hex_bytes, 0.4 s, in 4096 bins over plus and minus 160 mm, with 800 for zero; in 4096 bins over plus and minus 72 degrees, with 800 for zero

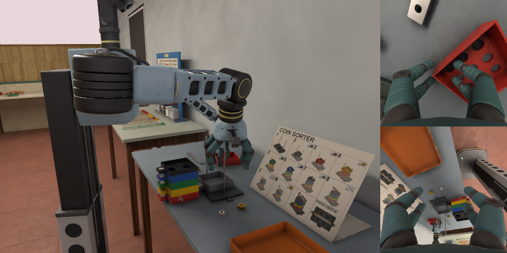R 95 275 687, -1 97 26, -100 0 -4, 75, tips 19 -46 131, 19 45 131, -19 46 131, -19 -45 131. L 151 540 1359, 0 100 0, 62 0 79, 34, tips 19 25 131, 19 -25 131, -19 -25 131, -19 25 131. Base. Camera 567, -1 25 97, 100 2 0

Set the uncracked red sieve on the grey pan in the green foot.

800800800800800800535800800800800800800800800800800800800800800800800800800CFF8007D180080082A80080082B8008007DC800800800800
